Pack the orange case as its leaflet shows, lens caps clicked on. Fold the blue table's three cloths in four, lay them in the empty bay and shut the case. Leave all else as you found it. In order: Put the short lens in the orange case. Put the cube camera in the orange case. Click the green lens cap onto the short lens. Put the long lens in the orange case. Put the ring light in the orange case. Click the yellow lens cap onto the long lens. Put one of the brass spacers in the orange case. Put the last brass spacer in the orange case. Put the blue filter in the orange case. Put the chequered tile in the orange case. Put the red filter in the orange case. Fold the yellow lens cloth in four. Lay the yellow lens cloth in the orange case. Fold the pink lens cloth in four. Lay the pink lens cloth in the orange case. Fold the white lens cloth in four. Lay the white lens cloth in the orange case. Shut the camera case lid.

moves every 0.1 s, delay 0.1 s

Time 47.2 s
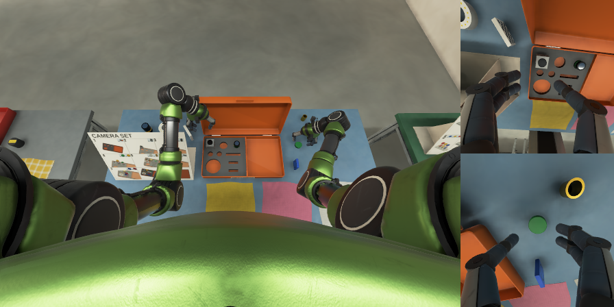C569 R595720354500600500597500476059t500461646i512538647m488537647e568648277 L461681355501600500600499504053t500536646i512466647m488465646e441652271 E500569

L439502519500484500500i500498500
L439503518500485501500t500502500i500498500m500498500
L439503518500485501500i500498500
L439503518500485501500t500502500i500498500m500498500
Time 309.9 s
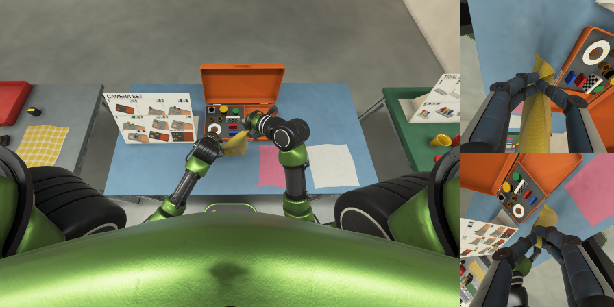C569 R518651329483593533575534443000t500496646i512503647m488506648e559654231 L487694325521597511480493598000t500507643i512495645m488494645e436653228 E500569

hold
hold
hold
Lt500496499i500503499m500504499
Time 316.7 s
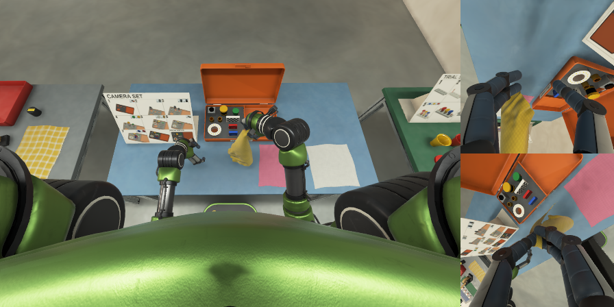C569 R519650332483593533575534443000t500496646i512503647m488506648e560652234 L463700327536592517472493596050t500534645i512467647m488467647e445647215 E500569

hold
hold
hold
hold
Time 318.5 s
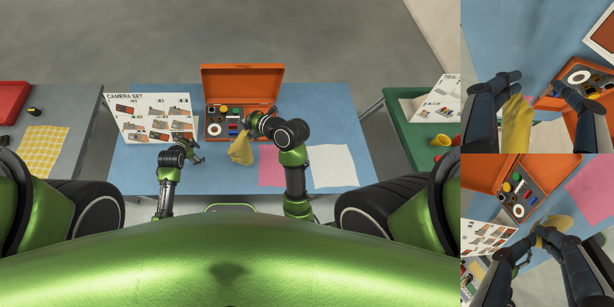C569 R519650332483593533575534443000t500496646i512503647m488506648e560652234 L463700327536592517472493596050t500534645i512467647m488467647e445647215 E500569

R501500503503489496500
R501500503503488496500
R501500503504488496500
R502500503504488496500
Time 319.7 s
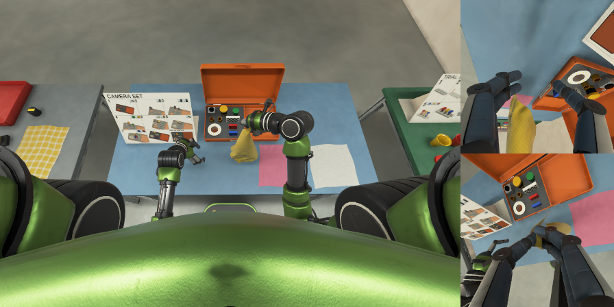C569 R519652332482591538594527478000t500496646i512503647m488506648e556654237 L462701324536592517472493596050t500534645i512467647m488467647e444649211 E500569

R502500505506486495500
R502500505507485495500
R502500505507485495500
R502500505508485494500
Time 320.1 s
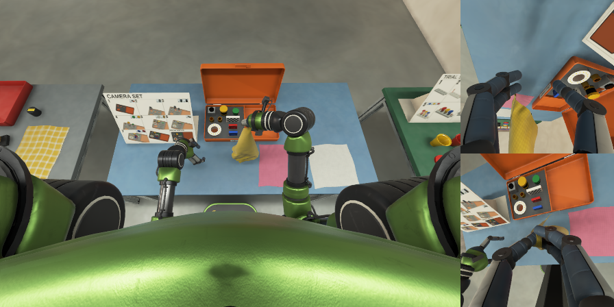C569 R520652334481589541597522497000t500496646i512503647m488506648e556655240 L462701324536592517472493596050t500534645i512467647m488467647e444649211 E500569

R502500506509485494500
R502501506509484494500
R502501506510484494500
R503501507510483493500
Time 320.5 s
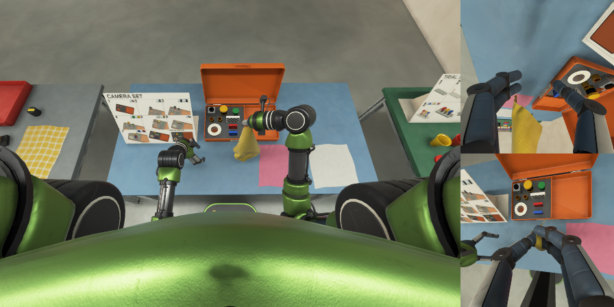C569 R520652336480587545598516513000t500496646i512503647m488506648e556655242 L462701324536592517472493596050t500534645i512467647m488467647e444649211 E500569

R503500506511483493500
R503500507512483492500
R502500506513484492500
R502500506514484491500
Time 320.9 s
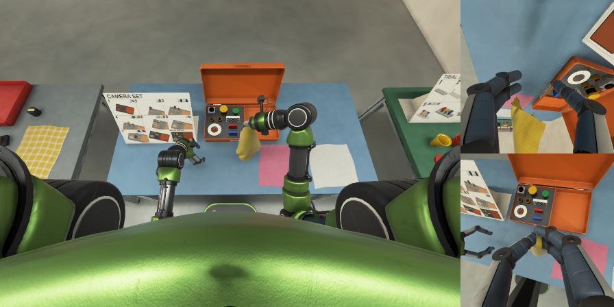C569 R521652339477582552594505534000t500496646i512503647m488506648e555655244 L462701324536592517472493596050t500534645i512467647m488467647e444649211 E500569

R502501505515484491500
R502501506516483491500
R502501506516483490500
R502501506517484490500
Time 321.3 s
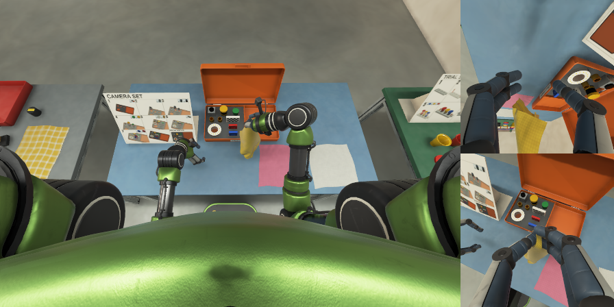C569 R522653341475576560588492547000t500496646i512503647m488506648e555655243 L462701324536592517472493596050t500534645i512467647m488467647e444649211 E500569

R502501505517484489500
R502501504517485488500
R501500504517485487500
R501500504517485486500
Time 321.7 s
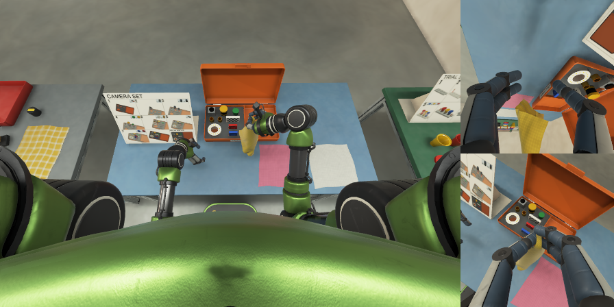C569 R522653344472566569575470560000t500496646i512503647m488506648e555655241 L462701324536592517472493596050t500534645i512467647m488467647e444649211 E500569

R501500503516486485500
R501500503516486485500
R501500503515487484500
R502500503514487485500
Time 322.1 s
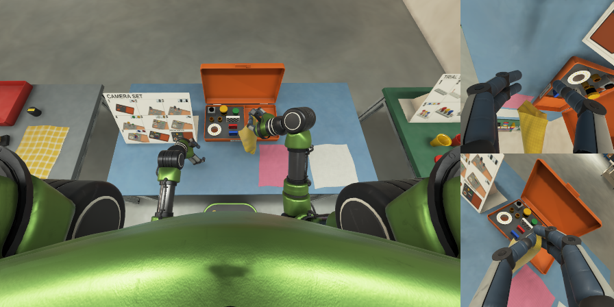C569 R522653345470558576558448563000t500496646i512503647m488506648e556655240 L462701324536592517472493596050t500534645i512467647m488467647e444649211 E500569

R501500501510491488500
hold
R500499499
hold
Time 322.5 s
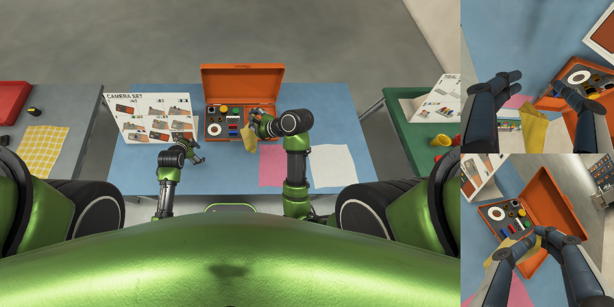C569 R523653346469554579546436562000t500496646i512503647m488506648e556654239 L462701324536592517472493596050t500534645i512467647m488467647e444649211 E500569

hold
hold
hold
hold
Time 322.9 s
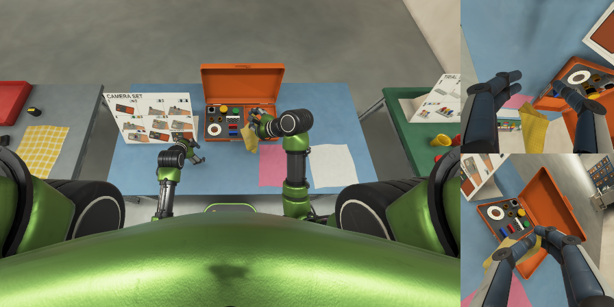C569 R523653346469554579545435561000t500496646i512503647m488506648e556654239 L462701324536592517472493596050t500534645i512467647m488467647e444649211 E500569

R501500500504496495500
R501500501508492489500
R501500501511489484500
R500500500511489482500
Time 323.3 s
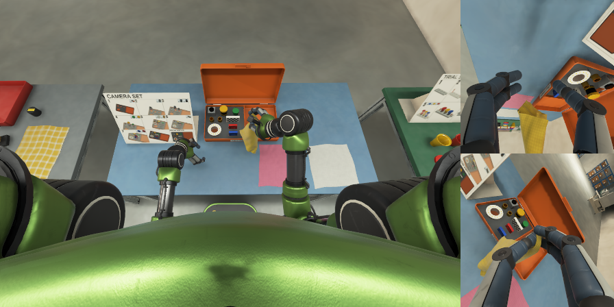C569 R523653347469552580538430560000t500496646i512503647m488506648e556654238 L462701324536592517472493596050t500534645i512467647m488467647e444649211 E500569

R500500499511489481500
R500499499510489480500
R500499500509489480500
R500499500509489480500
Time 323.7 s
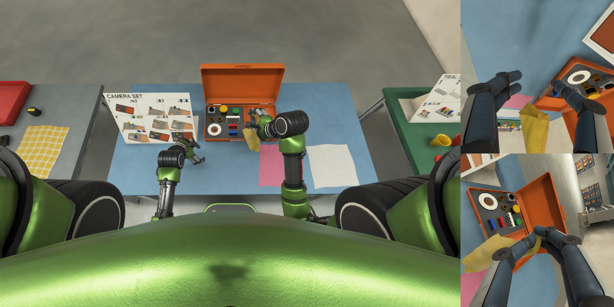C569 R523653347469549582519419555000t500496646i512503647m488506648e556654237 L462701324536592517472493596050t500534645i512467647m488467647e444649211 E500569

R500500500509490480500
R500500499508490480500
R500500499508490481500 L502500499500500499500
R500499499507490481500 L504500499500499498500
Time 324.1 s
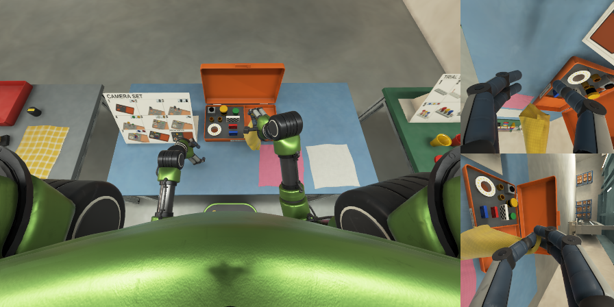C569 R523653347470547583491412547000t500496646i512503647m488506648e557654237 L462701324536592517472493596050t500534645i512467647m488467647e444649211 E500569

R500499499506490481500 L507501499501498496500
R499499499506490481500 L509501498501498495500
R499499499505491481500 L511502498502498494500
R499499499504491481500 L512502498502498494500t500499500i500501500m500501500
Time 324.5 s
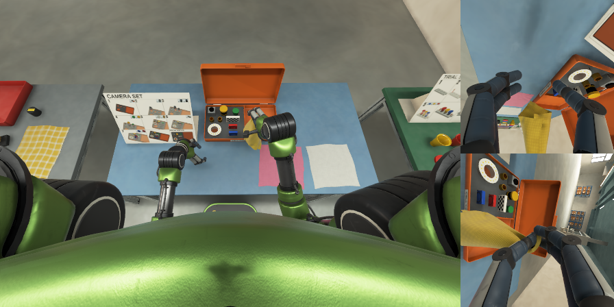C569 R524651351471548583471413540000t500496646i512503647m488506648e558653241 L465700327539590518470494595050t500534645i512467647m488467647e444647214 E500569

R499499498503491481500 L512502498502497494500
R499499498503491482500 L512502498502497493500
R499499498502491482500 L512502498502497493500
R500499498502491483500 L512502498502497493500
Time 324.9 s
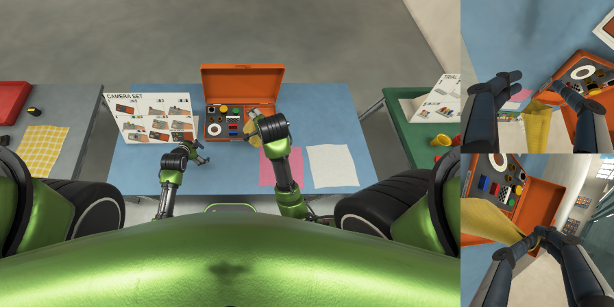C569 R524651350472550582451419533000t500496646i512503647m488506648e558653242 L469701327544587521467494594048t500533645i512468647m488468647e443647213 E500569

R499499498502491483500 L512502498502498494500
R499500498502491484500 L512502498502498494500
R499499498501491484500 L512502498502498493500
R499499498501491484500 L512502498502497493500t500499500m500501500
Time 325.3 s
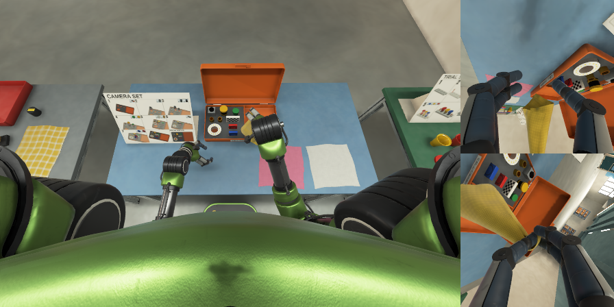C569 R522653347474554580432431524000t500496646i512503647m488506648e557654240 L472703323550583524464494593048t500533645i512468647m488468647e441648208 E500569

R499499498500491484500 L512502498501497493500
R499499498500491485500 L513503498501497493500
R499499498499491486500 L512503498502497493500
R498499498499491486500 L512503498502497494500t500499500i500501500m500501500
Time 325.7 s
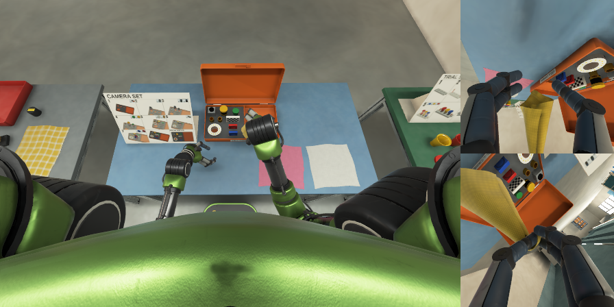C569 R523651350476558578419443517000t500496646i512503647m488506648e558653244 L477703327556579527461496592047t500532645i512468647m488468647e441646211 E500569

R498499498498491486500 L512502498502498494500t500500501
R498499498498491486500 L513502498502498494500t500500501
R499499498498492487500 L512502498502498493500t500501500
R498499498499491488500 L512502498502497493500t500500499
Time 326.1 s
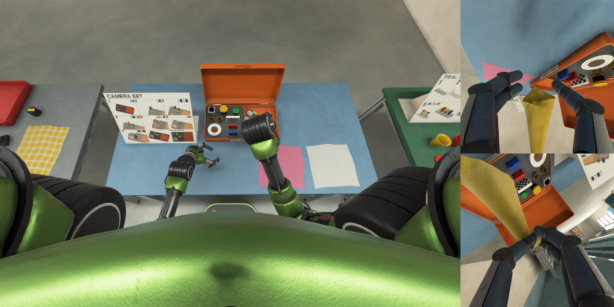C569 R523651349477562575411455511000t500496646i512503647m488506648e557653246 L480703326559575530458497591046t500532646i512469647m488469647e439646210 E500569

R498499497499491488500 L512502498502497493500
R499499497499491488500 L513502498501497493500
R499499497498491488500 L513502498502497494500
R498499497498491489500 L512502498502497494500
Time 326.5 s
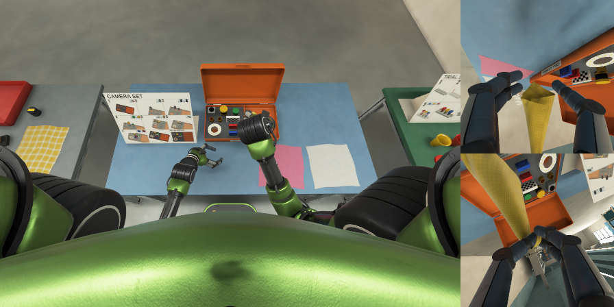C569 R521653345479567571405468501000t500496646i512503647m488506648e555655244 L483705323564569534455499589046t500532645i512469647m488469647e436647207 E500569

R498499497498491489500 L511502499502498495500
R498499497498492490500 L508502499501499495500
R499499498498494492500 L506501499
hold
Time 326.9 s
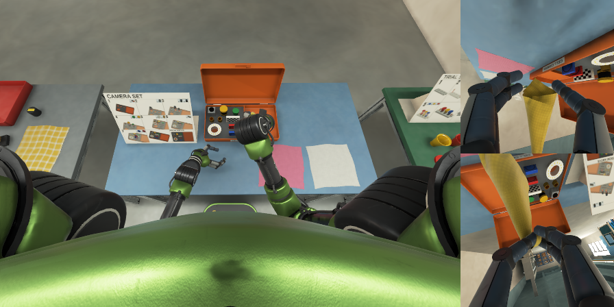C569 R522651348480570568403478494000t500496646i512503647m488506648e556653248 L488705326567565536453499588046t500532645i512469647m488469647e435645211 E500569

hold
hold
hold
L500499499
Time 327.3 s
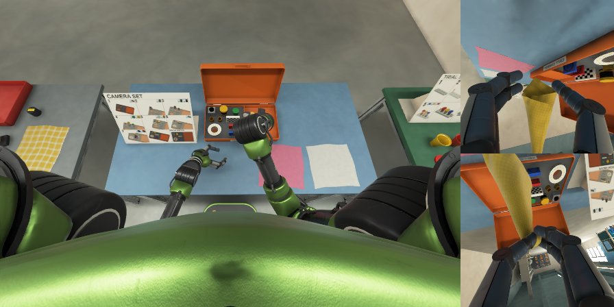C569 R520653345481572566402482491000t500496646i512503647m488506648e555655245 L487706322568564536453500588046t500532645i512469647m488469647e434647207 E500569

hold
hold
hold
hold
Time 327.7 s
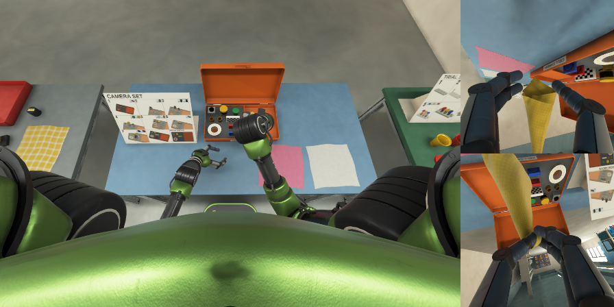C569 R521651348481572567402482491000t500496646i512503647m488506648e555653248 L488705326568564536453500588046t500532645i512469647m488469647e435645211 E500569

hold
hold
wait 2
R501500499500498498500
R501500498500495495500
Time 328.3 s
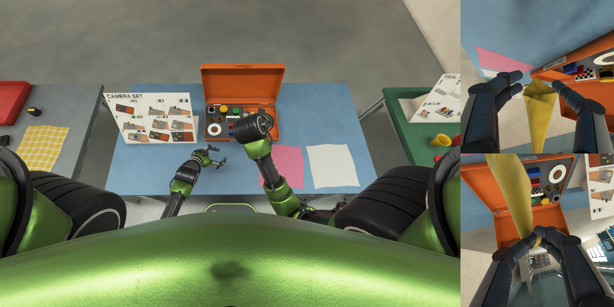C569 R521651348481572567402482491000t500496646i512503647m488506648e555653248 L488705326568564536453500588046t500532645i512469647m488469647e435645211 E500569

R502499498500492491500
R502499497499489487500
R503499497499488485500
R503499497499487484500
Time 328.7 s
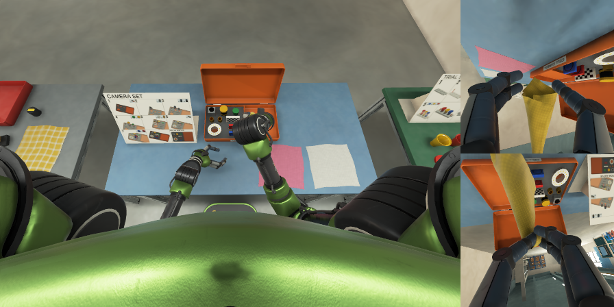C569 R521653344482574565402490484000t500496646i512503647m488506648e555655244 L487706322568564536453500588046t500532645i512469647m488469647e434647207 E500569

R503499497499486484500
R503499497500486483500
R503499496500486483500
R504499496500486483500
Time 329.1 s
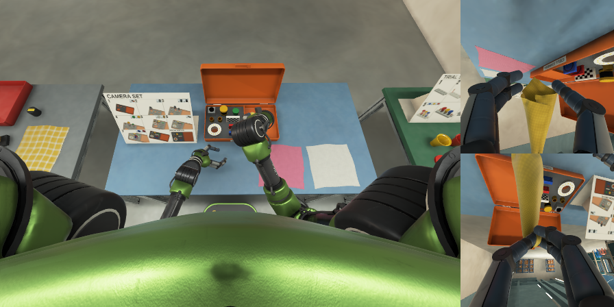C569 R522653344486578561406509468000t500496646i512503647m488506648e556655243 L487706322568564536453500588046t500532645i512469647m488469647e434647207 E500569

R503499496499486484500
R503499497499486484500
R503500497499486484500
R503500497499486484500
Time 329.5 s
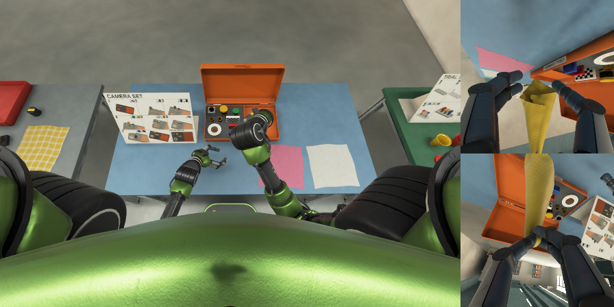C569 R524651346491580559413522456000t500496646i512503647m488506648e558653245 L488705326568564536453500588046t500532645i512469647m488469647e435645211 E500569

R503500496499485485500
R503499496498485485500
R503499496498485485500
R504499496498485485500
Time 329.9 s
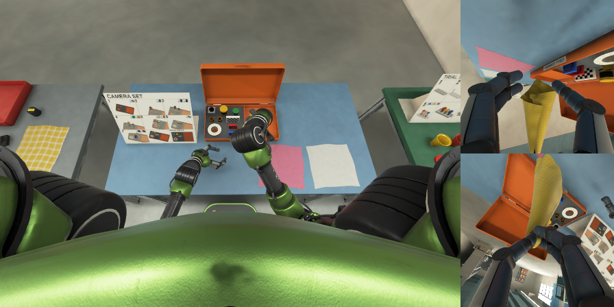C569 R523653342495582557426535443000t500496646i512503647m488506648e558654239 L487706322568564536453500588046t500532645i512469647m488469647e434647207 E500569

R503499496498485485500
R503499496498485485500
R503499496499485485500
R503500496499485485500
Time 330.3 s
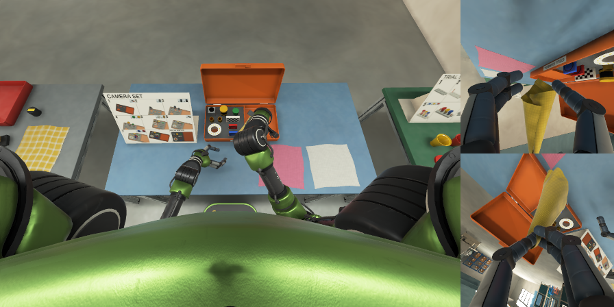C569 R526651344500584554443545431000t500496646i512503647m488506648e561653241 L488705326568564536453500588046t500532645i512469647m488469647e435645211 E500569

R503500496498485485500
R503500496498485485500
R502499497498487487500
R502499497499490490500
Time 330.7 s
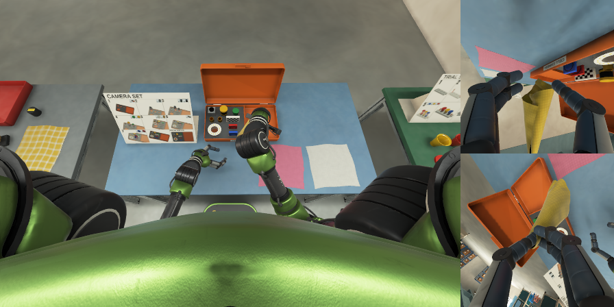C569 R527651343506585553465551422000t500496646i512503647m488506648e563653238 L488705326568564536453500588046t500532645i512469647m488469647e435645211 E500569

R501499498499493494500
R501500498
hold
hold
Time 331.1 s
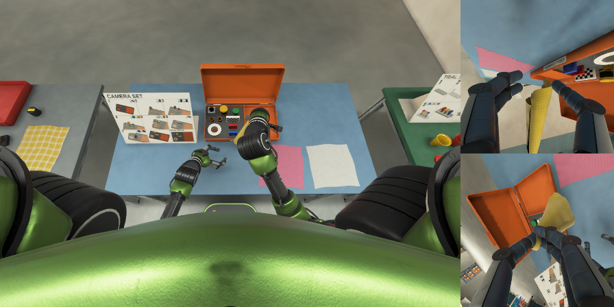C569 R527651343508585552475553419000t500496646i512503647m488506648e563652237 L488705326568564536453500588046t500532645i512469647m488469647e435645211 E500569

hold
hold
hold
hold
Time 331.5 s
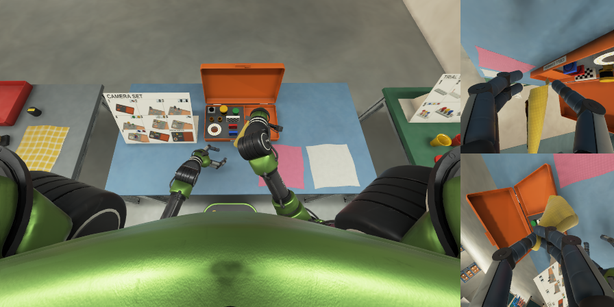C569 R527651343508585552475552419000t500496646i512503647m488506648e564652237 L488705326568564536453500588046t500532645i512469647m488469647e435645211 E500569

hold
hold
hold
hold
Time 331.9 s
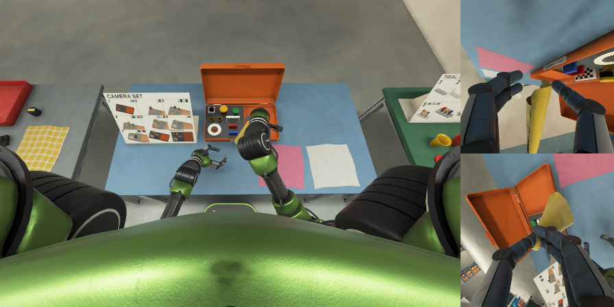C569 R527651343508585552475552419000t500496646i512503647m488506648e564652237 L488705326568564536453500588046t500532645i512469647m488469647e435645211 E500569

hold
hold
hold
hold
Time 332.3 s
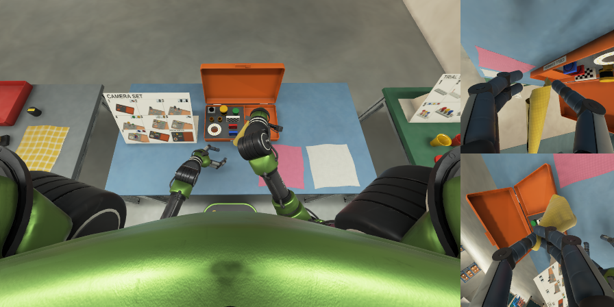C569 R527651343508585552475552419000t500496646i512503647m488506648e564652237 L488705326568564536453500588046t500532645i512469647m488469647e435645211 E500569

hold
hold
hold
hold
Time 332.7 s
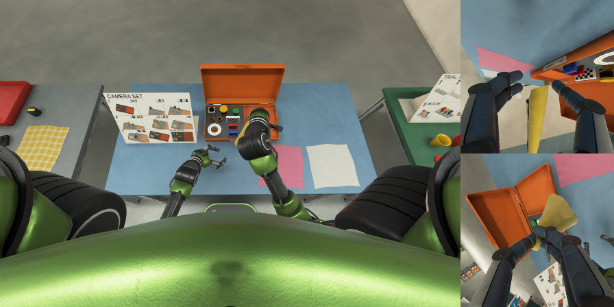C569 R527651343508585552475552419000t500496646i512503647m488506648e564652237 L488705326568564536453500588046t500532645i512469647m488469647e435645211 E500569

hold
hold
hold
hold
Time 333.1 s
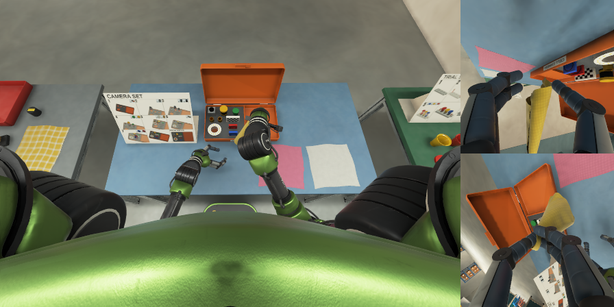C569 R527651343508585552475552419000t500496646i512503647m488506648e564652237 L488705326568564536453500588046t500532645i512469647m488469647e435645211 E500569

hold
hold
hold
hold
